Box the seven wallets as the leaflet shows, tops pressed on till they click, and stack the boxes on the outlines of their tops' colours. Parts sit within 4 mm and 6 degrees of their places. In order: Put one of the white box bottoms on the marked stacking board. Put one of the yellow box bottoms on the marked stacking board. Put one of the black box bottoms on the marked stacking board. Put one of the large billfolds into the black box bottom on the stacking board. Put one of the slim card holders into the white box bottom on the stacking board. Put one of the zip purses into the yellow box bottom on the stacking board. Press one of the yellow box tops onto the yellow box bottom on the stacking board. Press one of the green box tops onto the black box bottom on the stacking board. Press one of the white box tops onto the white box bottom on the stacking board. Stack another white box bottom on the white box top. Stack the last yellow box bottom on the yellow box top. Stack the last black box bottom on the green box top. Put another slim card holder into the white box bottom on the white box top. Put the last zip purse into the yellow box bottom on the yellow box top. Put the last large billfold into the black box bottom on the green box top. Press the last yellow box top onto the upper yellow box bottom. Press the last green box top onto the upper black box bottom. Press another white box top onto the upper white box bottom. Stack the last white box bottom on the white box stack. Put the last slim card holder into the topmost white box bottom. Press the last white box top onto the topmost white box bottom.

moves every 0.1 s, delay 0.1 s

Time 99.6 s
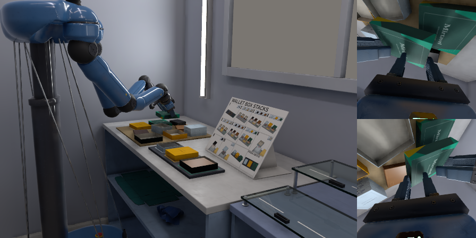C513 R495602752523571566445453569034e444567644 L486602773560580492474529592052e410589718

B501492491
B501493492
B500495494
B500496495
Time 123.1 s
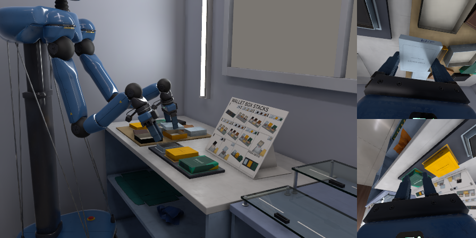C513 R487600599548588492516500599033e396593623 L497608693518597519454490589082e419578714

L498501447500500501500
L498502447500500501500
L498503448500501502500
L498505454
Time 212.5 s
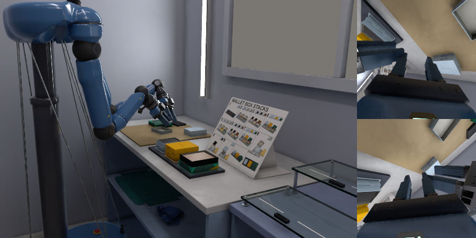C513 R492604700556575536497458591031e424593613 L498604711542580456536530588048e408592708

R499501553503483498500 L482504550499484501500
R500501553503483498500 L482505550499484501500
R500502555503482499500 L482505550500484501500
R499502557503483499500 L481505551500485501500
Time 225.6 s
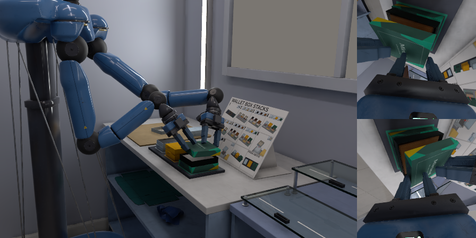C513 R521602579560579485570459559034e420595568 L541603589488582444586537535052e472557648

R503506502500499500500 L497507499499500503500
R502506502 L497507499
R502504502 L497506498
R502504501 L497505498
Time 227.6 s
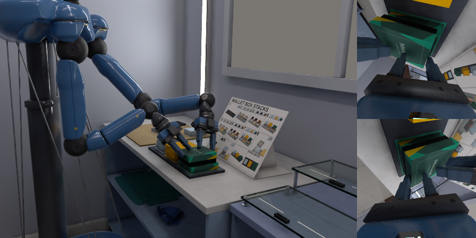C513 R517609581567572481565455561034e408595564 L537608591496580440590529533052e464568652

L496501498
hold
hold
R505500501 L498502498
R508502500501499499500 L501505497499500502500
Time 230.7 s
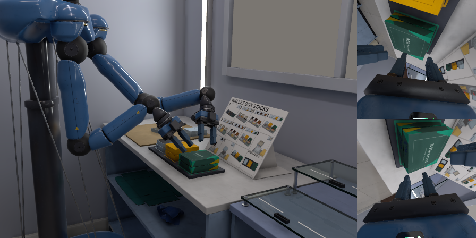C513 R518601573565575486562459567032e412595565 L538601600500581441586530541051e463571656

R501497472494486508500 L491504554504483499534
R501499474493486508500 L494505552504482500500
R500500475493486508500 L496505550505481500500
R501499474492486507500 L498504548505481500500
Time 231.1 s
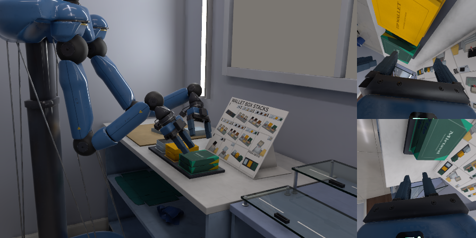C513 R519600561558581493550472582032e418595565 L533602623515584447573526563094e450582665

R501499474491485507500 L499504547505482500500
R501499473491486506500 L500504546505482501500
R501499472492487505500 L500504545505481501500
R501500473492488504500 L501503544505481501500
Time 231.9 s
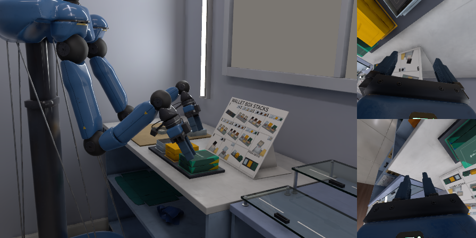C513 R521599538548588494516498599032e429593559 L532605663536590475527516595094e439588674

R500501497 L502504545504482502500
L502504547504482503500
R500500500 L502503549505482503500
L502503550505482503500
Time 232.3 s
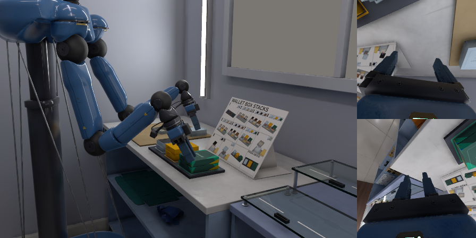C513 R521600536548588493514500599032e429593559 L532607683537592491499510599094e439587678

L501503552504481503500
L500503555503482503500
L499504556503484503500
L499505551503487503500
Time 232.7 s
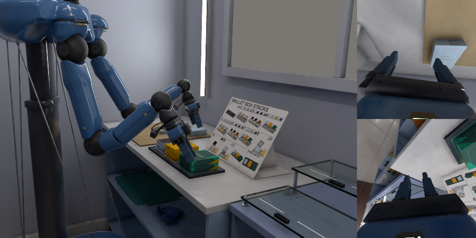C513 R521600536548588493515500599032e429593559 L532609706533594506471504596094e442585684

L498507543503489503500
L499508531502493501500
L499509519501496500500
L499505509
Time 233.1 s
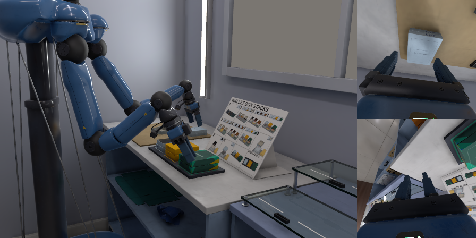C513 R521600536548588493515500599032e429593559 L531612725527595514456500590094e445583690

L499502502
hold
hold
hold
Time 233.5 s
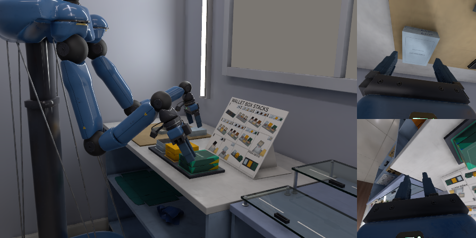C513 R521600536548588493515500599032e429593559 L531614728527595514454500589094e445583690

hold
L500504500
L500509501
L500514501499499500500
L500515500
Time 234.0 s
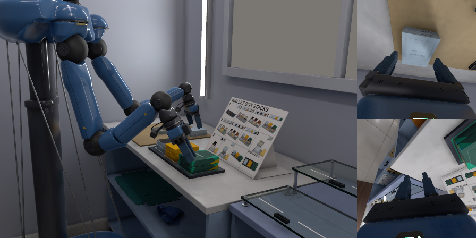C513 R521600536548588493515500599032e429593559 L531616728527595514454500589094e444583690

L500512500500500500500
L500508500
hold
hold
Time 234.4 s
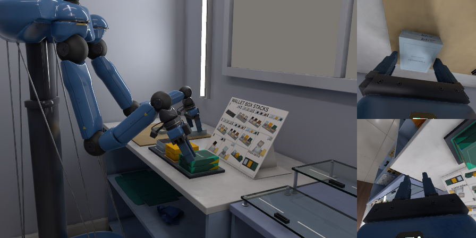C513 R521600536548588493515500599032e429593559 L531621728527595514454500589094e443584690

L499499500500500500483
hold
L500500500
hold
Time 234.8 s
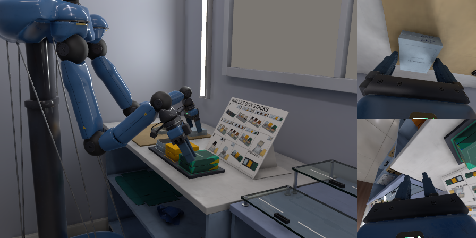C513 R521600536548588493515500599032e429593559 L531621728527595514454500589086e443584690

hold
hold
L500499500
L500494500
L500489500
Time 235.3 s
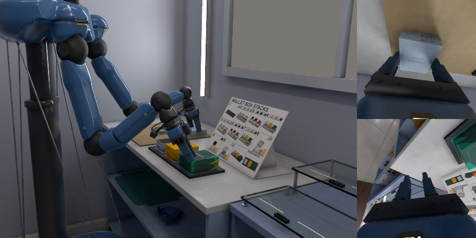C513 R521600536548588493515500599032e429593559 L531621728527595514454500589082e443584690

L499486500
L499486500
L500491500
hold
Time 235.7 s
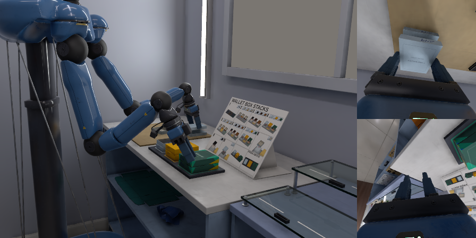C513 R521600536548588493515500599032e429593559 L531615728527595514454500589082e444583690

hold
L500497500
L500493500
L500491500
L500491500
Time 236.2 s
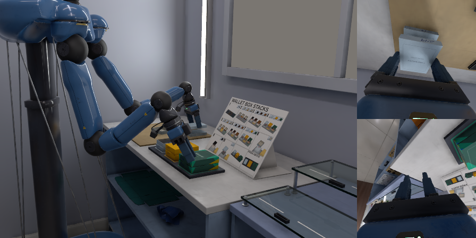C513 R521600536548588493515500599032e429593559 L531614728527595514454500589082e445583690

L500494500
hold
hold
hold
B498504500
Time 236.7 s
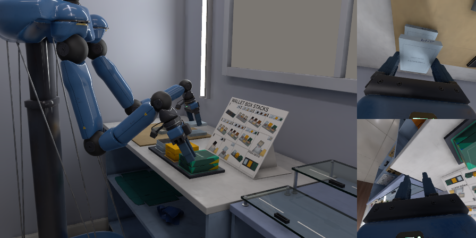C513 R521600536548588493515500599032e429593559 L531611728527595514454500589082e446582691

B495510500
B492518499
B489525499
B486532500
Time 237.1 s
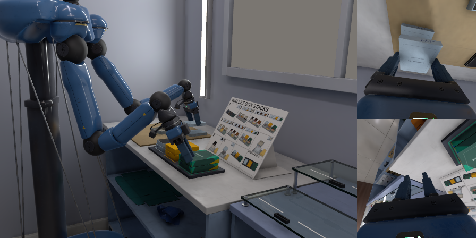C513 R519601539548588493515499599032e427593563 L529611731527595514454500589082e444582694

B483537500
B482541499
B480545498
B479547499
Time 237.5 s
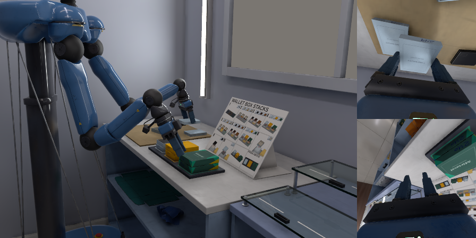C513 R511600554548588493515500599032e419593578 L521611747527595514454500589082e436582710

B478548499
B479548499
B479547499
B480544499
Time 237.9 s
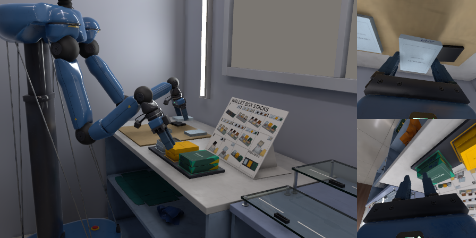C513 R500600575548588493515500599032e408593598 L511611767527595514454500589082e425582730

B482541499
B484537499
B486530499
B489524500
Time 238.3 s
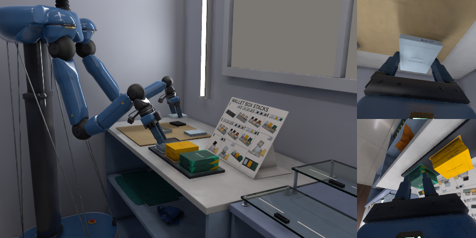C513 R490600592548588493516500599032e399593616 L502611784527595514455500589082e417582748

B493517500
B496510500
hold
hold
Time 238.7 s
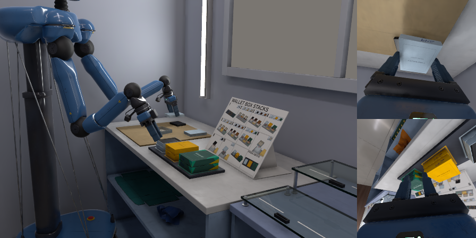C513 R486600600548588492516500599032e395593624 L498611792527595513455500589082e413582755

hold
hold
hold
L499499495
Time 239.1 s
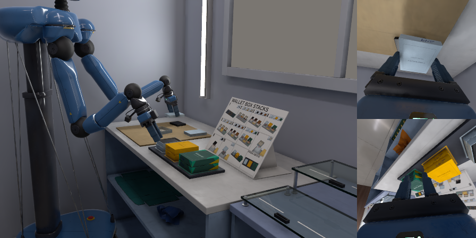C513 R487600599548588493516500599032e395593624 L498611791527595514455500589082e413582755

L499499485
L499498471
L499496460501500501500
L498496452
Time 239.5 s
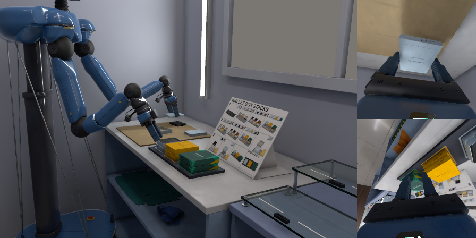C513 R486600600548588493516500599032e395593624 L498611785527595514455500589082e412584752

L498497448500500502500
L498497448500500502500
L498497447
L498497447501500502500
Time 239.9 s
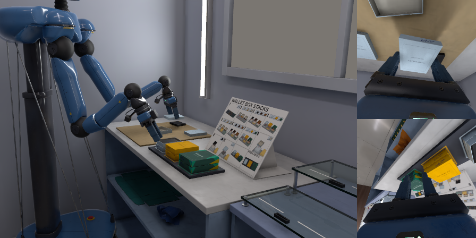C513 R486600600548588493516500599032e395593624 L498609763525596515455498589082e411585744

L498496447
L498496447500500502500
L498496447500500502500
L498496446501500502500
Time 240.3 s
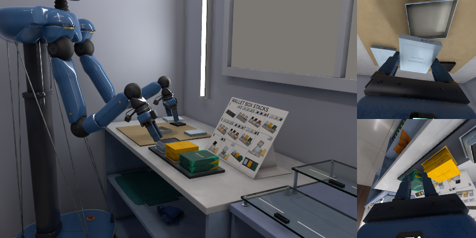C513 R486600600548588493516500599032e395593624 L498608740522596516454496589082e412585735

L498496447501500502500
L498496447500500502500
L498496447500500502500
L498497447500500502500
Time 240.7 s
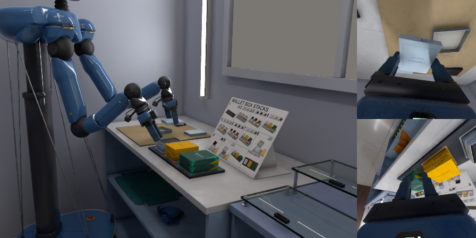C513 R486600600548588493516500599032e395593624 L498606716520596518454493589082e415582725

L498496447500501502500
L498496447501501502500
L498496447
L498496447500500501500
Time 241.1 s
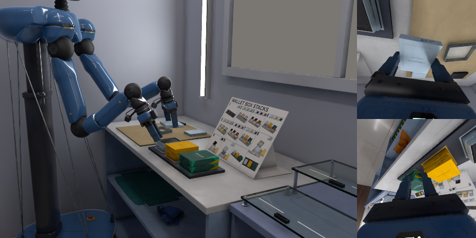C513 R486600600548588493516500599032e395593624 L497605693516597519455490589082e420576714

L498496446500500501500
L498497447500500501500
L498498449500500501500
L498502454
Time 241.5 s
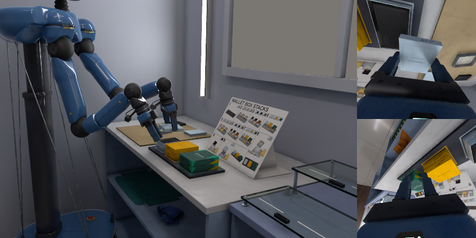C513 R486600600548588493516500599032e395593624 L497604669515597520455488588082e424567701

L498507462500500501500
L499511476
L500512489
L500509497
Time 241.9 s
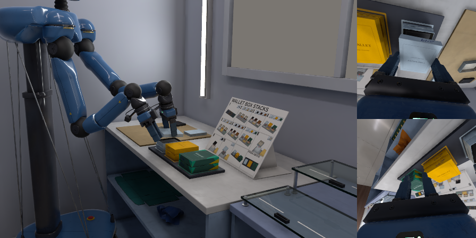C513 R486600599548588493516500599032e395593624 L497607653513597521455487588082e427556690

L500504500
hold
hold
hold
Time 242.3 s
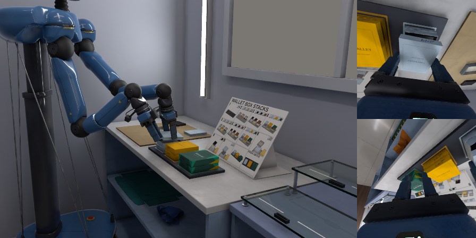C513 R486600600548588493516500599032e395593624 L497609652513597520455488588082e427556690

L501502501
L502505502
L501506501
L500505500
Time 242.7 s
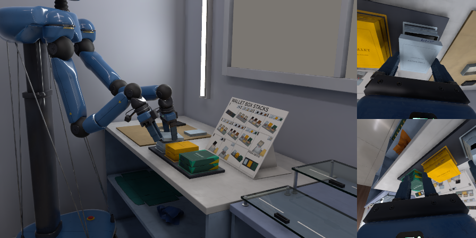C513 R486600600548588493516500599032e395593624 L497611652513597521455487588082e428556690

L500504500
L499504501
L497503502
L495501503
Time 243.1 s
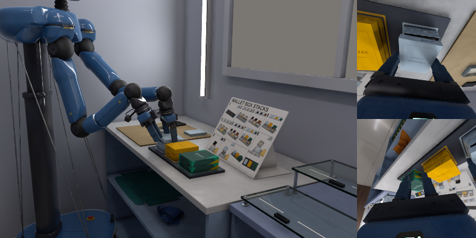C513 R486600600548588493516500599032e395593624 L497613652513597520455487588083e427556691

L495500503
L495500501
L496500500
L497501501500499499500
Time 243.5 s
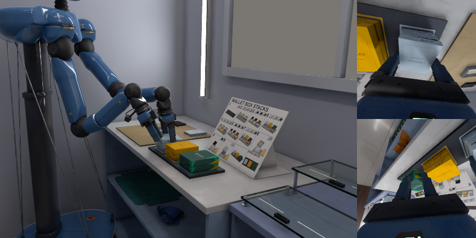C513 R486600600548588493516500599032e395593624 L495613653513597520455488588083e426559692

L498502501499500498500
L498502501498500496500
L497502501497500495500
L497502501497500494500
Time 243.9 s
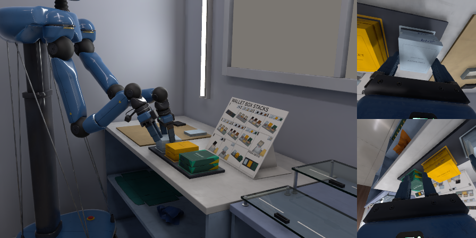C513 R486600600548588493516500599032e395593624 L494614653518597518454492588083e423563693

L498503500497500493500
L498503500497500494500
L499501500498500497500
L500500500
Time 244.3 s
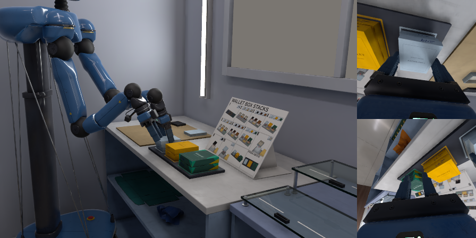C513 R486600600548588493516500599032e395593624 L493615654526595514454499589083e418569696

hold
hold
hold
L503501500500500499500
L506503499
